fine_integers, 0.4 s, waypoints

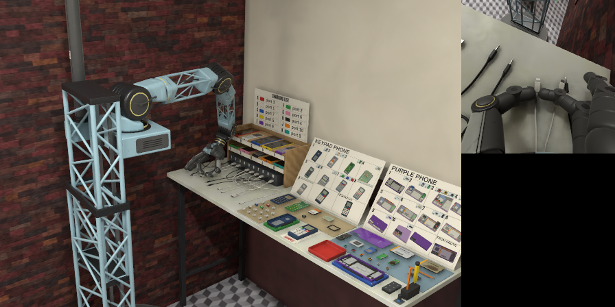R 607 316 14, -59 -10 -80, -34 93 14, 4, tips 0 -17 158, 30 95 176, 0 11 160, -30 108 169. Camera -784 -1840 1063, 55 76 -34, 81 -58 1
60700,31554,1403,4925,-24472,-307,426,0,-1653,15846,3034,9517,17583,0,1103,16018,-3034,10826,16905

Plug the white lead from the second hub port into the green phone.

60737,31559,1989,4909,-24460,-239,36,0,-1103,15493,3034,9420,17658,0,353,15669,-3034,9601,17554
